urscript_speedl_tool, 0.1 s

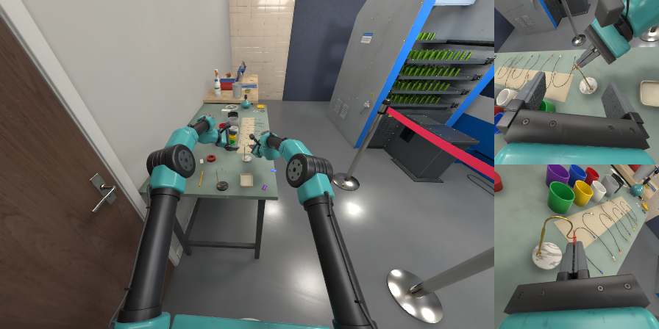R 38 567 878, -49 38 79, 54 -58 61, 1. L -70 495 842, 83 41 37, 14 49 -86, 94. Camera 663, 0 63 78, 100 0 0

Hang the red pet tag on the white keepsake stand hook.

speedl(in_tool([-0.003, -0.015, 0.001, 0.12, 0.01, 0.28]), a=5) # right
rq_move(255) # right
speedl(in_tool([0.000, 0.000, 0.000, 0.00, 0.00, 0.00]), a=5) # left
rq_move(0) # left
